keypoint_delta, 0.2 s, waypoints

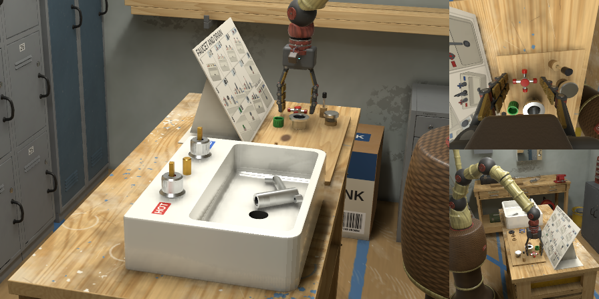R 225 697 2089, 0 100 -1, 96 -1 -28, 76. Base. Camera 1606, 1 37 93, 100 -2 0

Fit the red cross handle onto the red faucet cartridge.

R501503500526499493472500508 B500501500
